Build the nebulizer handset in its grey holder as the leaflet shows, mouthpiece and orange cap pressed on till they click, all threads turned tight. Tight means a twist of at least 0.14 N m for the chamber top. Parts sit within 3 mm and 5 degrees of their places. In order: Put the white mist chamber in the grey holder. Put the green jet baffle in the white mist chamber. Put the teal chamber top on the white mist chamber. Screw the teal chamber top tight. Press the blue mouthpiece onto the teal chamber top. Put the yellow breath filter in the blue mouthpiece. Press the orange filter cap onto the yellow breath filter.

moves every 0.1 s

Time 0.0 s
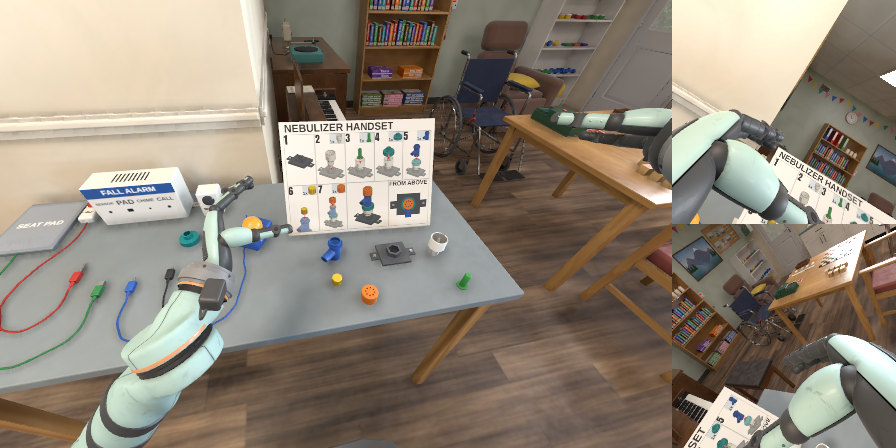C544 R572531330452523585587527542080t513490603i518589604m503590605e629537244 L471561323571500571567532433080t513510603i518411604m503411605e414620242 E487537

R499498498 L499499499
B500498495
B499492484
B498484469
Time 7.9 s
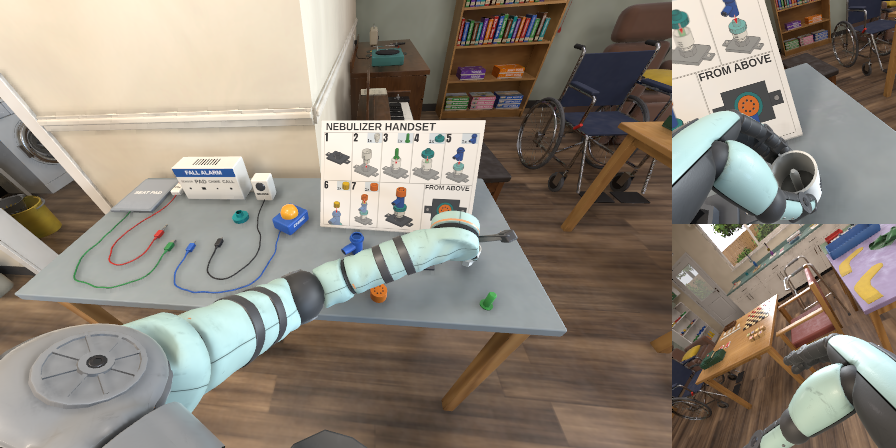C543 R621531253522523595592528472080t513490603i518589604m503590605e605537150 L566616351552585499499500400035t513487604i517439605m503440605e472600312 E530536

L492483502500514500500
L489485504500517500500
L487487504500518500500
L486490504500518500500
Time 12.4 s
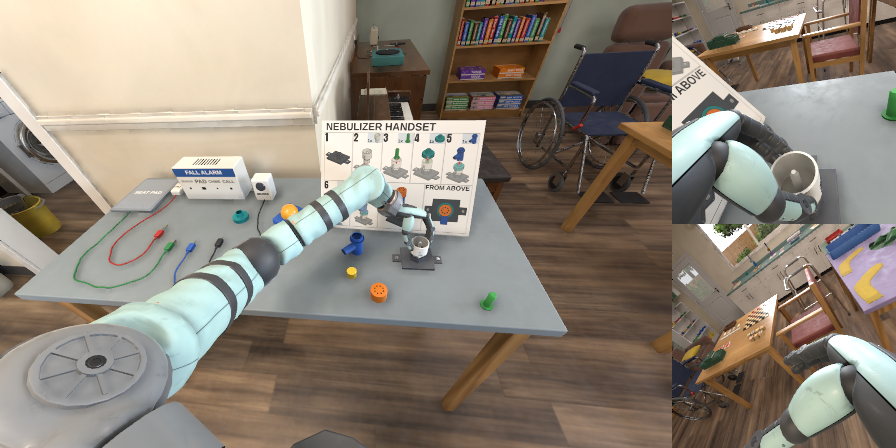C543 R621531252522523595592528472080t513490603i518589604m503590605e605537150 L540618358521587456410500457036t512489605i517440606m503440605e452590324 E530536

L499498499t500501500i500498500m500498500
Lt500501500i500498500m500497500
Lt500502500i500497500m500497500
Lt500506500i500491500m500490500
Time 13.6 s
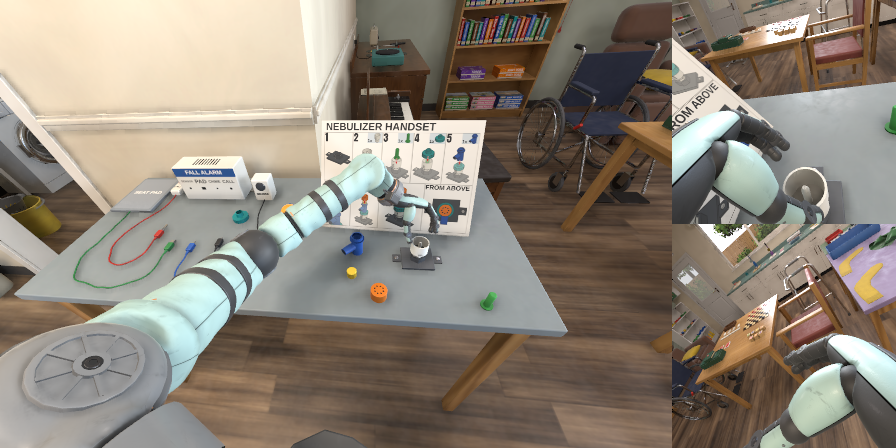C543 R621531252522523595592528472080t513490603i518589604m503590605e606537150 L541610358522587457411499454057t513497605i518426606m503428606e451587326 E530536

L522483466501485500500i500503500
L525492462500483500500t500499500i500498500
L526498460500482500500t500496500i500502500m500502500e510511492
L525501460500482499500t500499500i500501500m500500499e516514490
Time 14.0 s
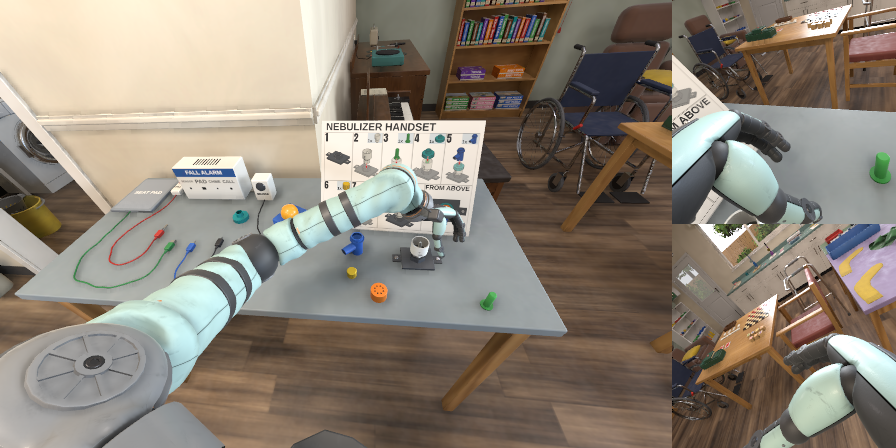C543 R621531253522523595592528472080t513490603i518589604m503590605e606537150 L552606343531588465426500433053t513494605i517427606m503429606e452589324 E530536

L525505463500482499500t500497500m500501500e521515488
L524509466499483500500t500489499i500506499m500504499
L519512474500489500500t500499500i500500499m500501500
L513513484500495500500t500502500i500499500m500498500
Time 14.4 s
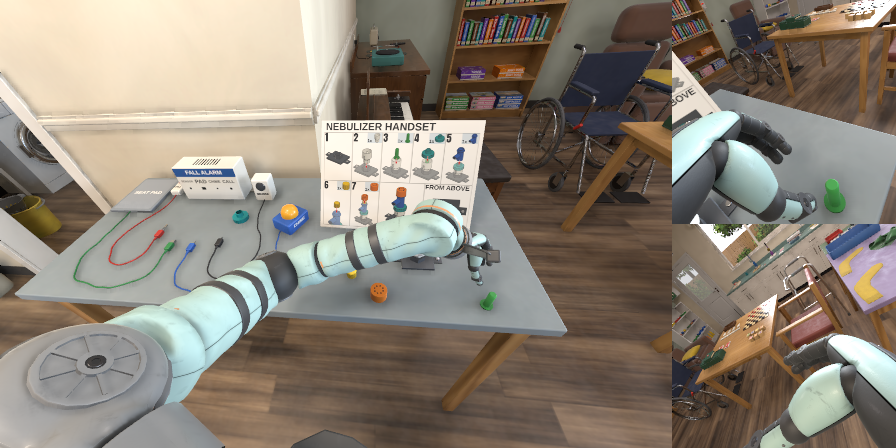C543 R621531253522523595592528472080t513490603i518589604m503590605e605537150 L563610329539588473443500418042t513487604i517432605m504432605e461596319 E530536

L505508493t500505500
L500502498
hold
hold
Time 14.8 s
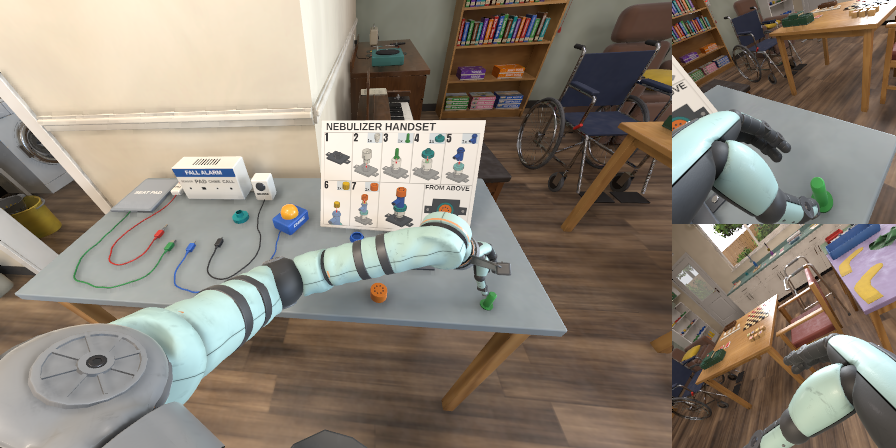C543 R621531253522523595592528472080t513490603i518589604m503590605e606537150 L565613327539588473444500417050t513491605i517429606m503429605e463597317 E530536

L502506497t500497500i500502500m500503500
L506513495t500495500i500504500m500505500
L507516494t500495500i500505500m500505500
L506516495t500495500i500504500m500505500
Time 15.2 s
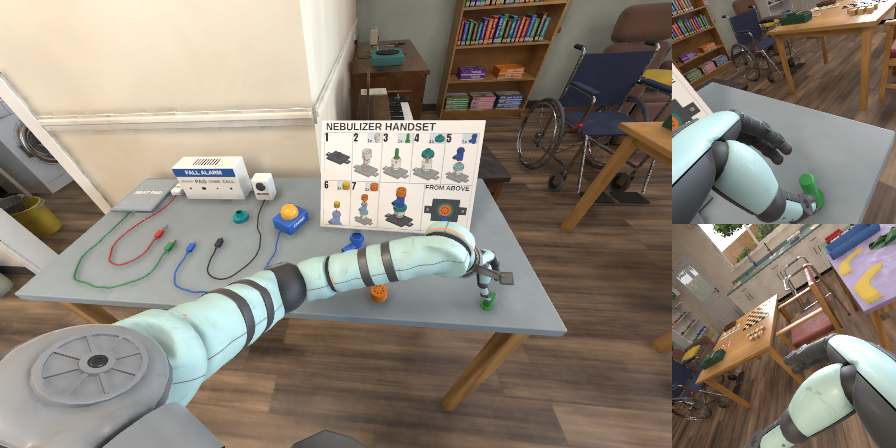C543 R621531253522523595592528472080t513490603i518589604m503590605e605537150 L568618325539588473444500417042t513488605i517432606m503433605e465599315 E530536

L504511496t500496500i500505500m500505500
L502506497t500496500i500505500m500505500
Lt500496500i500506500m500505500
Lt500496500i500506500m500505500
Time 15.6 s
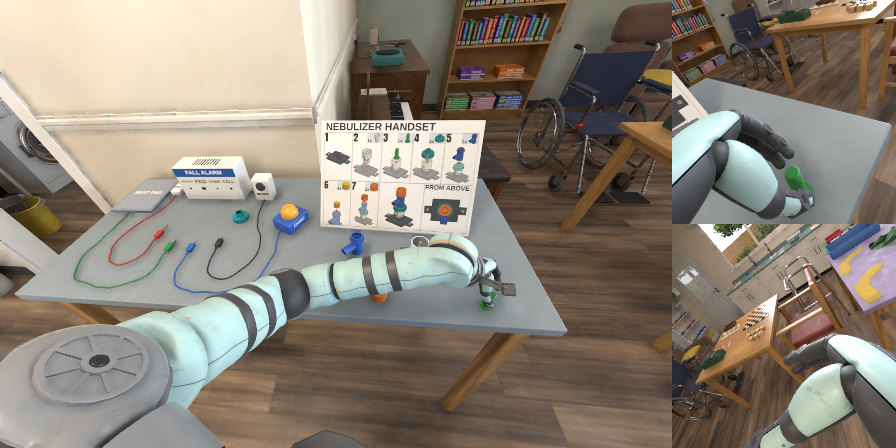C543 R621531253522523595592528472080t513490603i518589604m503590605e605537150 L569622324539588473444500417031t513483605i517438606m504439605e466600314 E530536

Lt500496500i500506500m500505500
Lt500496500i500506500m500505500
Lt500496500i500506500m500505500
Lt500495500i500506500m500505500
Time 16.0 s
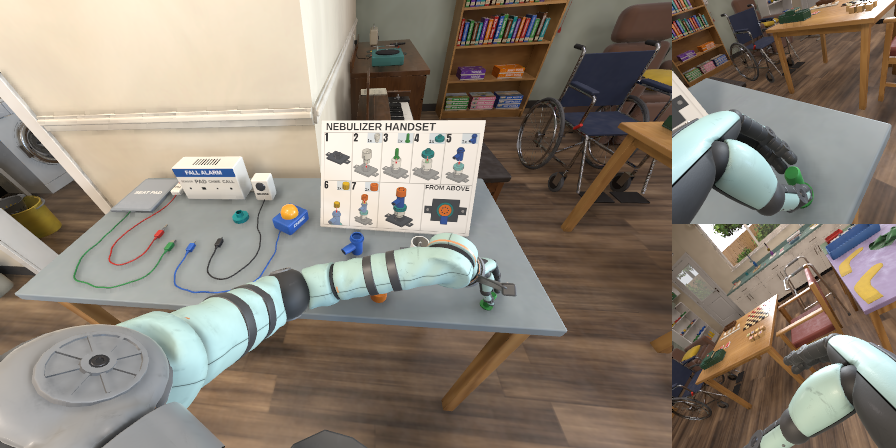C543 R621531253522523595592528472080t513490603i518589604m503590605e605537150 L569622324539588473444500417020t513479605i517446606m504446605e466600314 E530536

Lt500495500i500506500m500505500
Lt500495500i500505500m500505500
Lt500495500m500504500
Lt500498499i500503499m500500499
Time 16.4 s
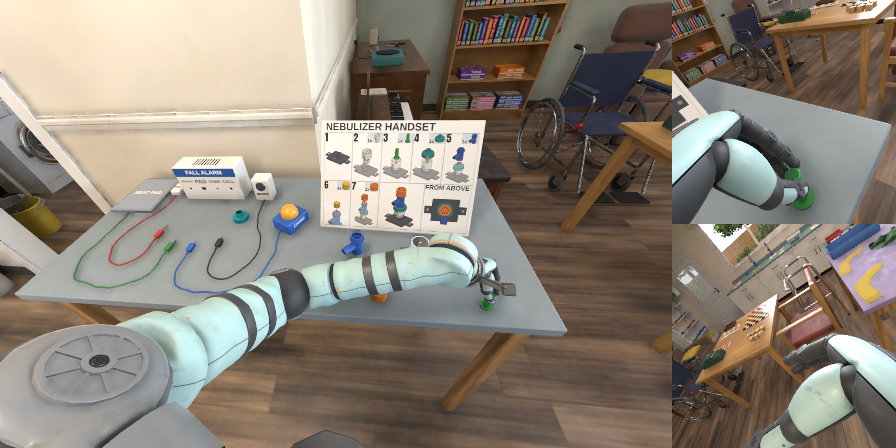C543 R621531253522523595592528472080t513490603i518589604m503590605e605537150 L569622324539588473444500417011t513474605i517451606m504451605e466600314 E530536

Lt500495498i500505498m500501499
Lt500491497i500507497m500502499
Lt501489497i500507498m500503499
hold
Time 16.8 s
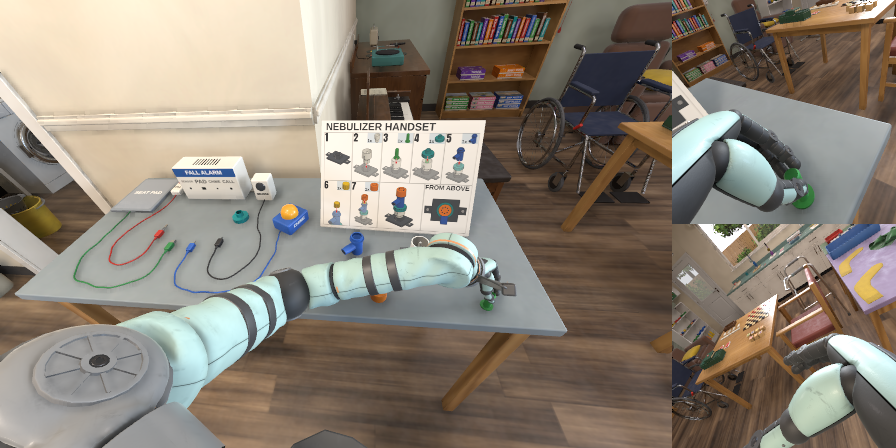C543 R621531253522523595592528472080t513490603i518589604m503590605e605537150 L569622324539588473444500417009t513473604i518453605m503451605e466600314 E530536

L499497500t501489497i499507498m500503499
L498490501
L496481503500499500500t501490497i499507497
L488473511500494500500
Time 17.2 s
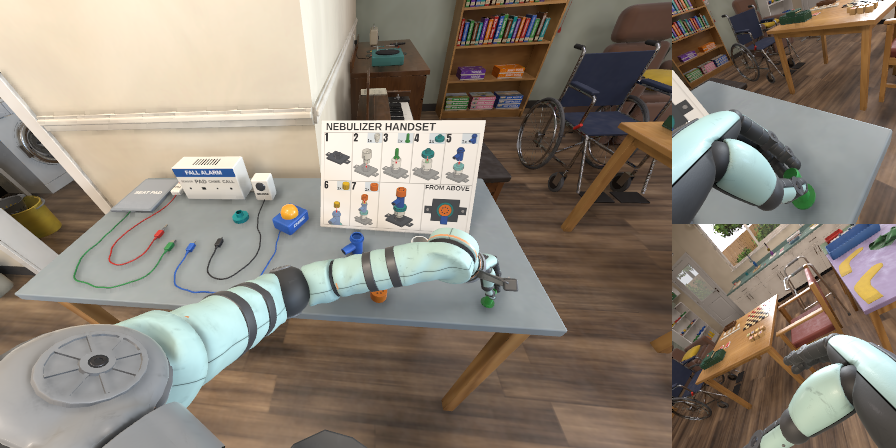C543 R621531253522523595592528472080t513490603i518589604m503590605e605537150 L569619324539588473444500417008t513472604i518453606m503451605e466599315 E530536

L480468520500488501500t501494498i500505498
L473471528500485501500t501493498
L468476534501483501500t501492498i499506498
L466480536500482502500t501490497i499507497
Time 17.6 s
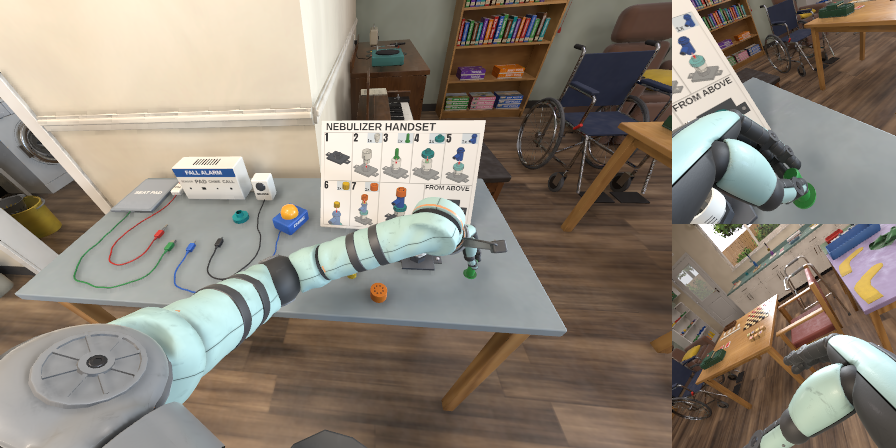C543 R621531253522523595592528472080t513490603i518589604m503590605e605537150 L560607335543588481461499408008t513473604i518453605m503451605e461596319 E530536

L466484536500482502500e485491510
L466488536500483502500
L467492535500485502500
L475499526500490501500
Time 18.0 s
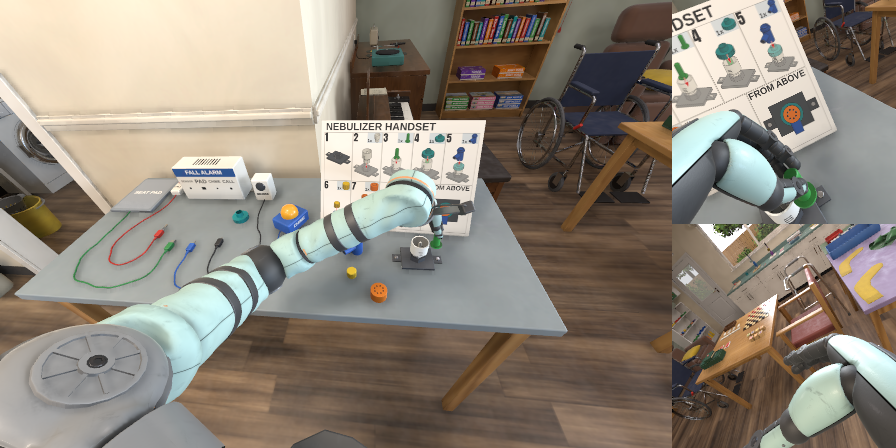C543 R621531252522523595592528472080t513490603i518589604m503590605e605537150 L543601353544590493489498401008t513473604i518453605m503451605e454593322 E530536

L484506516500495500500
L492505508t501493498i500505499
hold
hold
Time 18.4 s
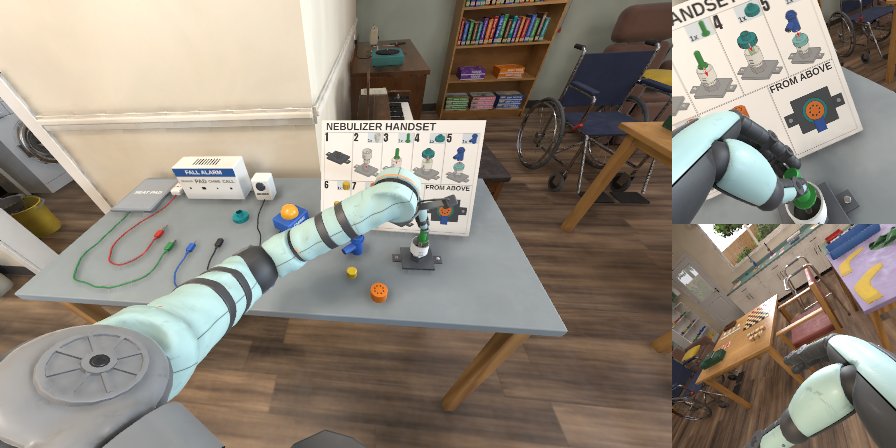C543 R621531252522523595592528472080t513490603i518589604m503590605e606537150 L539603358544590495493498400008t513473604i518452606m503451605e451593322 E530536

hold
L499501498503500503500
L499505498505500505500
L499508499
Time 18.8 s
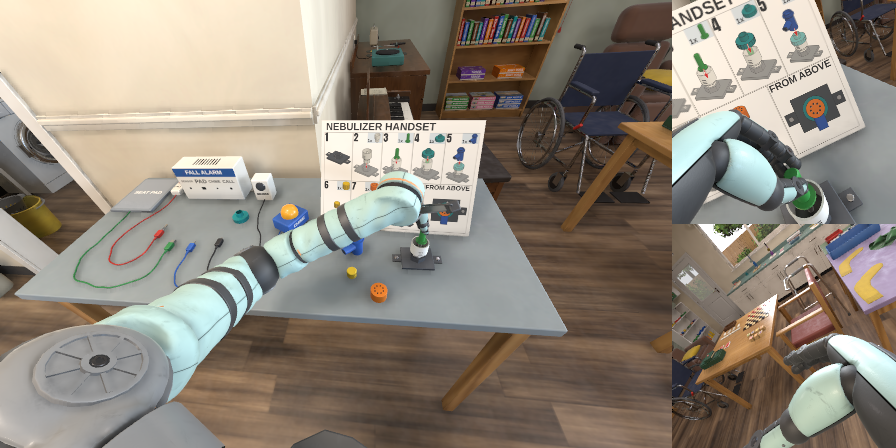C543 R621531252522523595592528472080t513490603i518589604m503590605e606537150 L539604357541591498493501400008t513473604i518453606m503451605e451594322 E530536

L499510499
L498510499
L498509499
L499508500
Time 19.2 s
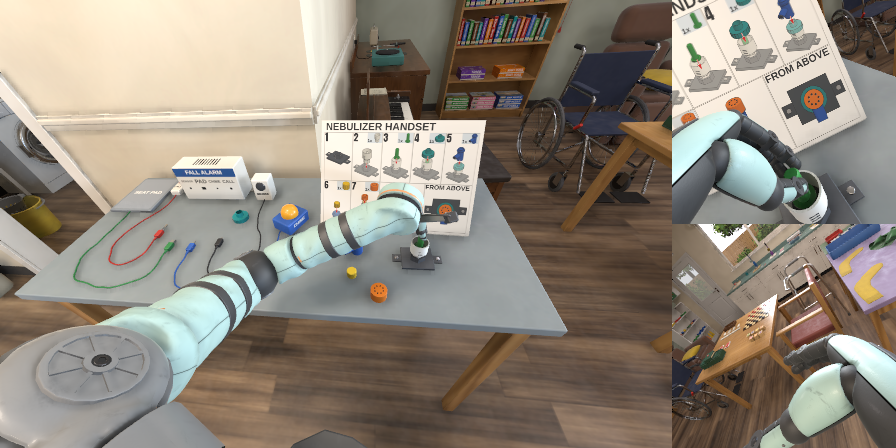C543 R621531252522523595592528472080t513490603i518589604m503590605e605537150 L539609357540592499493502400008t513473604i518453606m503451605e450596321 E530536

L499507500
L499506500
L499505499
hold
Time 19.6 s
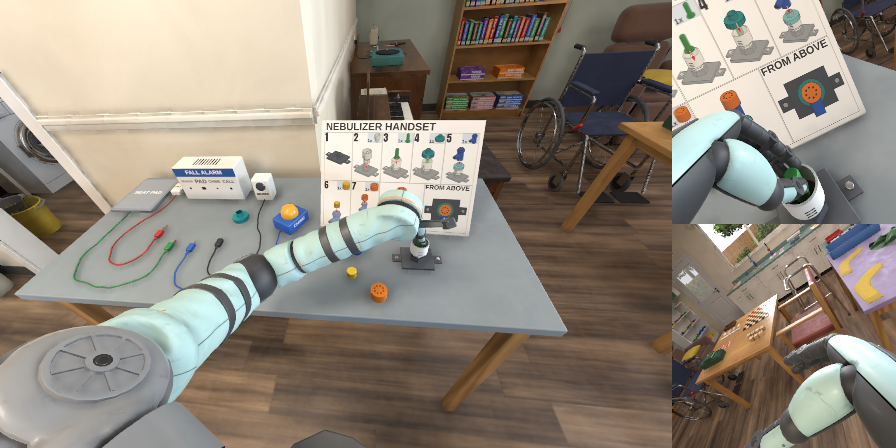C543 R621531252522523595592528472080t513490603i518589604m503590605e605537150 L539612357540592499493502400008t513473604i518453606m503451605e450597320 E530536

hold
L499499500
hold
Lt500495499i499504498m500502499
Lt500498500i500501500m500501500
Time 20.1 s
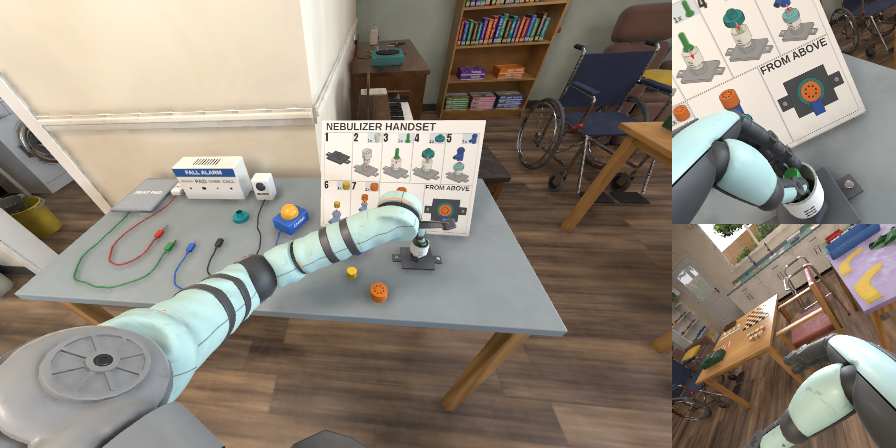C543 R621531253522523595592528472080t513490603i518589604m503590605e606537150 L539613357540592499493502400009t513473604i518453606m503451605e450597320 E530536

L499500500t500501500i500499500m500499500
Lt500501500i500499500m500498500
L498498499t500502500i500498500m500498500
Lt500502500i500497500m500497500
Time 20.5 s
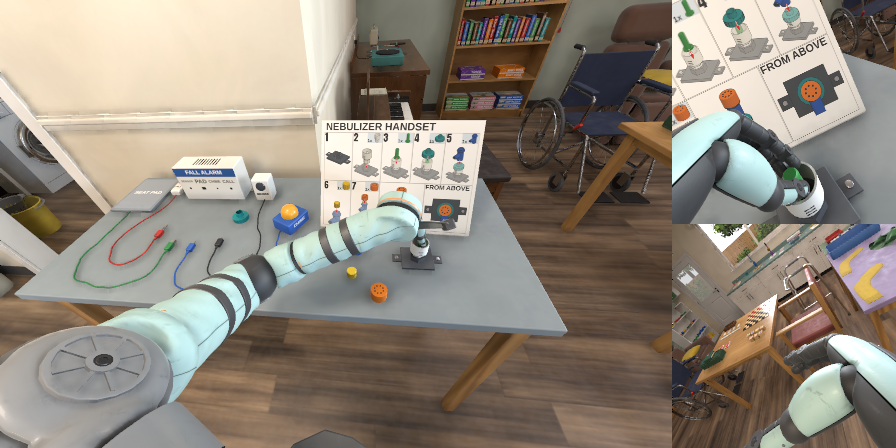C543 R621531253522523595592528472080t513490603i518589604m503590605e605537150 L539613357540592499493502400012t513475605i518451606m503449605e450597320 E530536

Lt500505500i500493500m500494500
Lt500510500i500487500m500489500
Lt500511500i500486500m500488500
Lt500507500
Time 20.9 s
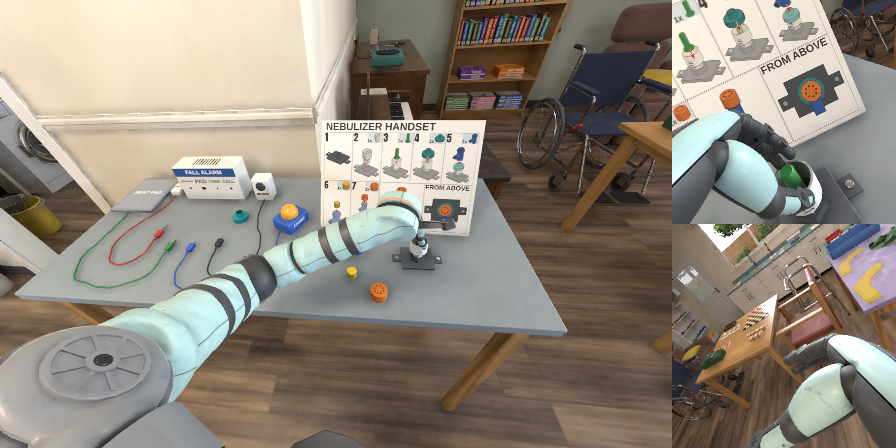C543 R621531252522523595592528472080t513490603i518589604m503590605e605537150 L539613357540592499493502400031t513483605i518439606m503439605e450597320 E530536

L499499500
L498497500t500499500i500500499m500499500
L493488500t500505500i500496500m500494501
L486479502t500510500i500490500m500488500
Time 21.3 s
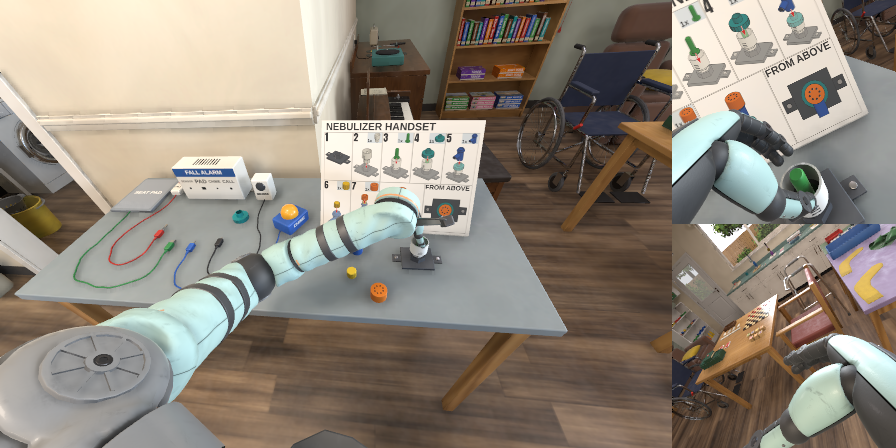C543 R621531252522523595592528472080t513490603i518589604m503590605e605537150 L537610357540592499493502400042t513488605i518433606m503433606e449597320 E530536

L473477507t500515500i500485500m500485500e480490507
L460480511500499501500t500517500i500483500m500483500
L453485515500497503500t500514499i500487499m500487500
L451491517500496504500
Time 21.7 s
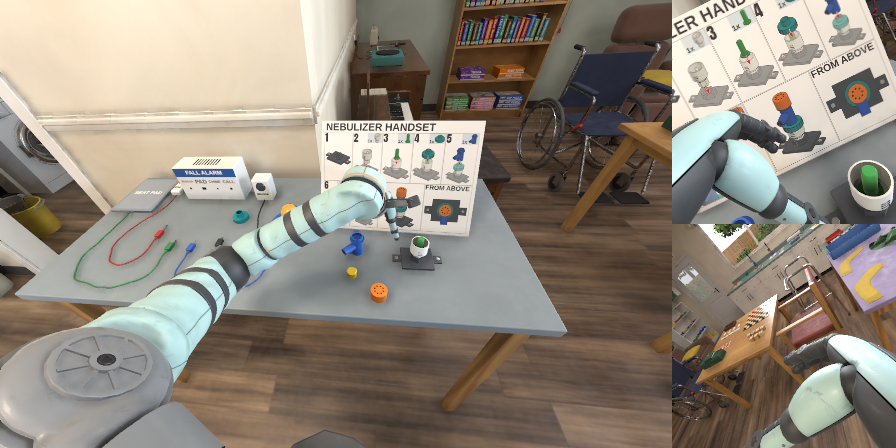C543 R621531253522523595592528472080t513490603i518589604m503590605e606537150 L520603363538593500496502400080t513507604i518413605m503414606e438593322 E530536

L452495518500496505500
L452497518500496506500
L452498518500496505500
L452500518500496505500t500501500
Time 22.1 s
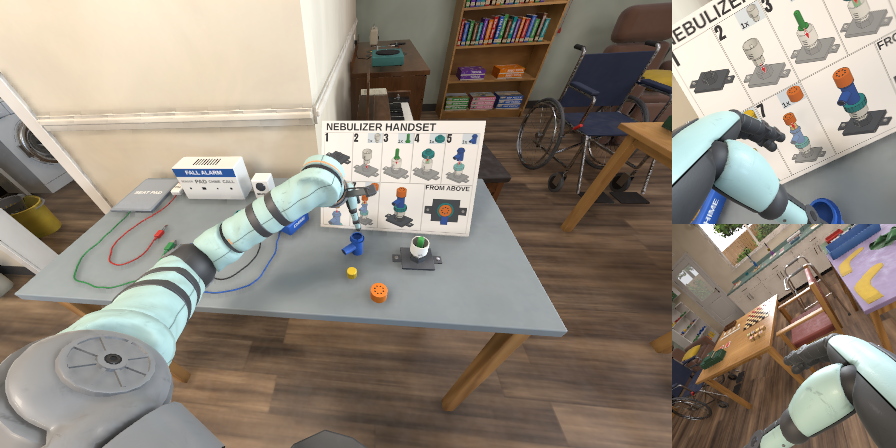C543 R621531253522523595592528472080t513490603i518589604m503590605e606537150 L501602370531595502501502400080t513509604i518412605m503412605e422589321 E530536

L452501518500495505500
L452501518499495506500
L452501518499496506500
L452501519500496505500
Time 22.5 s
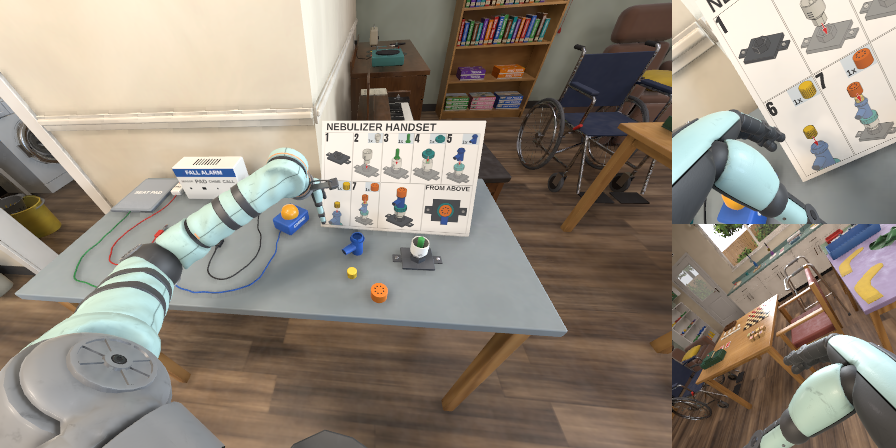C543 R621531253522523595592528472080t513490603i518589604m503590605e606537150 L477603379523597503508501400080t513509604i518412605m503412605e410584317 E530536

L453501518500495505500
L453500518499495505500
L453500518499496505500
L452501518500496506500
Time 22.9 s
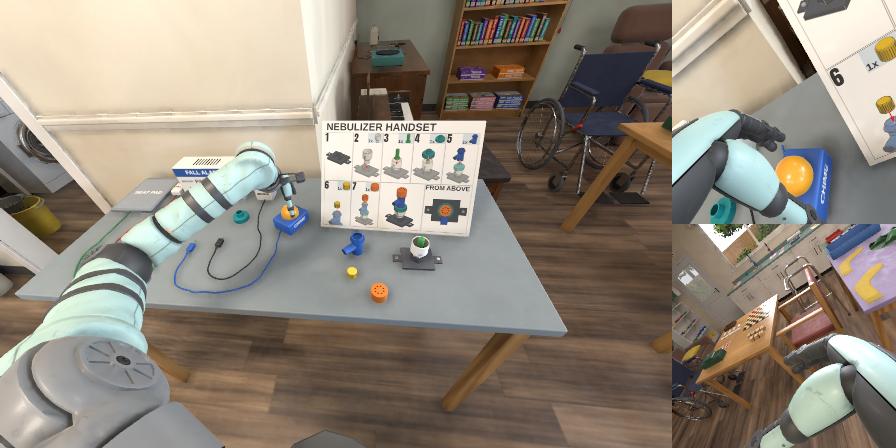C543 R621531253522523595592527472080t513490603i518589604m503590605e606537150 L456604388515599503515500401080t513509604i518412605m503412605e400579313 E530536

L452501519500495506500
L453501518499495505500
L453502518499495505500
L453504518499495505500
